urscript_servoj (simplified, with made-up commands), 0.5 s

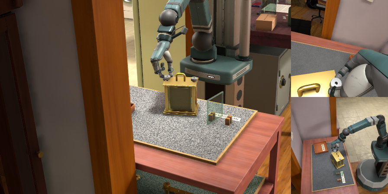R joints -15 15 92 36 37, 631 187 164, 0 38 -93, 97 -24 -9, 9, tips 15 29 125, 16 63 126, 7 44 70. Torso joints 479. Base. Camera 2008 1218 897, -69 -58 -43, -62 78 -5
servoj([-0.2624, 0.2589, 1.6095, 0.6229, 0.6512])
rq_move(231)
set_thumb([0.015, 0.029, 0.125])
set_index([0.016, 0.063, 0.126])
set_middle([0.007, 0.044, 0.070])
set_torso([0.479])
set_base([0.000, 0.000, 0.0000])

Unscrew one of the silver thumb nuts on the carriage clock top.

servoj([-0.3195, 0.3322, 1.4552, 0.7611, -0.4031])
rq_move(255)
set_thumb([0.017, 0.042, 0.121])
set_index([0.018, 0.049, 0.122])
set_middle([0.007, 0.044, 0.066])
set_base([0.000, 0.000, 0.0003])
